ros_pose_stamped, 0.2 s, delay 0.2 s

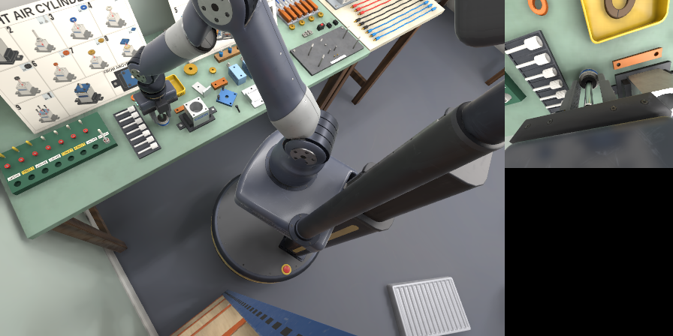R 495 71 833, 1 0 -100, -39 -92 0, 36. Base. Camera 76 396 1608, 10 -40 -91, -85 -52 13
pose: {position: {x: 0.4948, y: 0.0711, z: 0.8333}, orientation: {x: -0.980, y: 0.197, z: -0.003, w: 0.001}}
gripper: {position: 0.0358}
base: {forward: 0.0000, left: 0.0000, turn_left: 0.000}

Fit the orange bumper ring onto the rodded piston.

pose: {position: {x: 0.4955, y: 0.0708, z: 0.8847}, orientation: {x: -0.980, y: 0.197, z: -0.003, w: 0.001}}
gripper: {position: 0.0315}
